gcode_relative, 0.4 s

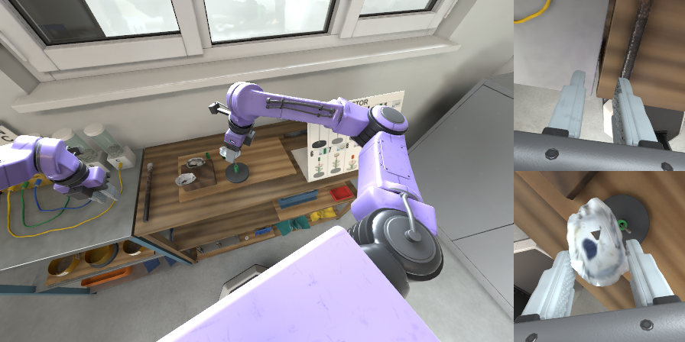R 495 -159 191, 20 18 -96, 67 -74 0, 51. L 563 252 136, 5 0 -100, -22 -98 -1, 29. Camera 113 -36 624, 52 -28 -81, -48 -87 0

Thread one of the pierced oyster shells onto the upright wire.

T1 G91 G1 X-0.3 Y-0.5 Z-0.1 A-0.1 B0.0 C-0.1 S45.2
T2 G91 G1 X0.0 Y0.1 Z0.0
